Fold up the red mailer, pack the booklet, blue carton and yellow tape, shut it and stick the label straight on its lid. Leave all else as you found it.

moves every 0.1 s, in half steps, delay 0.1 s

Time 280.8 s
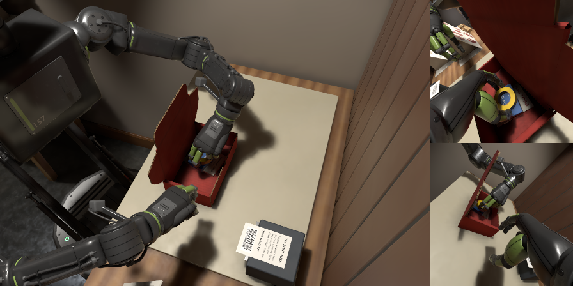C555 R473692337515596522556473579061t515509624i523585626m506584625r490540566l478539559e383671291 L483711390487599509556500583052t515486624i524420626m506420625r490458556l478458551e477687468

Lt500505500i500495500m500495500
Lt500509500i500491500m500491500r500500503l500501504
Lt500507500i500494500m500494500r500501504l500501503
Lt500504500r500500505l501502506
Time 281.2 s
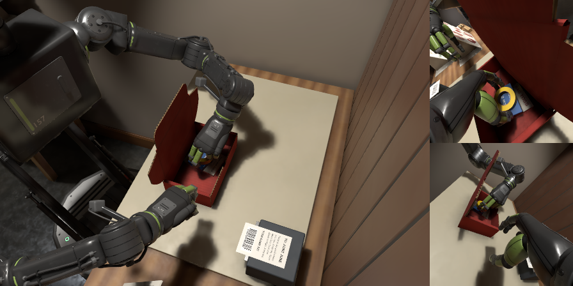C555 R473692337515596522556473579061t515509624i523585626m506584625r490540566l478539559e383671291 L483712390487599508556500583060t515490624i524415626m506416625r490458556l478458551e477687468

Lm500499500r500501504l500501503
Lr500500503l500500503
Lr500500502l500500502
Lr500500502
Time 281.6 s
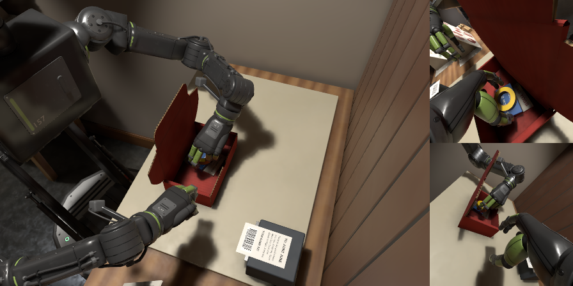C555 R473692337515596522556473579061t515509624i523585626m506584625r490540566l478539559e383671291 L483711390487599508556500583070t515496624i524411626m506411625r490458563l478460558e477687468

hold
L497492499r500501502l501500501
L497466499
L496436499
L496422501
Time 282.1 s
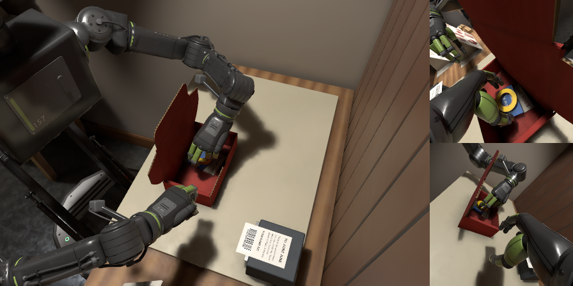C555 R473692337515596522556473579061t515509624i523585626m506584625r490540566l478539559e383671291 L483707390487599508556500583070t515496624i524411626m506411625r490459565l479460559e478686468

L498426501
L498454501
hold
hold
